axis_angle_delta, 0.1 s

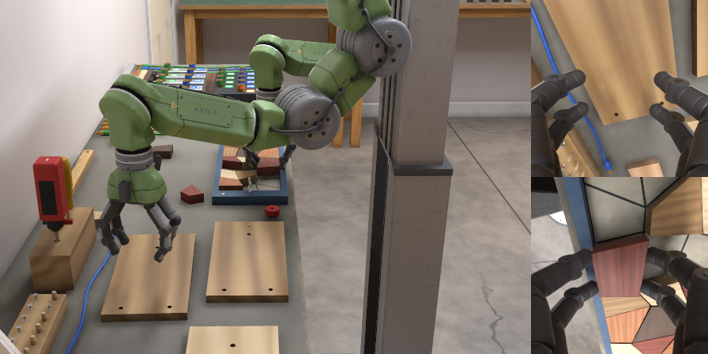R 172 -171 45, 0 0 -100, 100 -7 0, 48, tips 19 -32 146, 18 32 146, -18 29 146, -18 -30 146. L 396 317 90, 0 0 -100, -96 29 0, 65, tips 19 40 146, 18 -41 147, -18 -41 147, -18 41 147. Base. Camera 189 1386 679, -1 -92 -40, -100 1 0

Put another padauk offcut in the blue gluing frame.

right position: -0.1 -0.1 -0.3; rotation: -0.21 0.98 0.00 1.8; gripper: 3.3; thumb: 0.0 0.6 -0.1; index: 0.0 -0.9 -0.2; middle: 0.0 -0.6 -0.1; ring: 0.0 0.6 -0.1
left position: 0.0 0.0 0.0; rotation: 0.77 0.63 0.06 0.1; gripper: 6.5; thumb: 0.0 0.0 0.0; middle: 0.0 0.0 0.0; ring: 0.0 0.0 0.0
base: 0.0 0.0 0.0
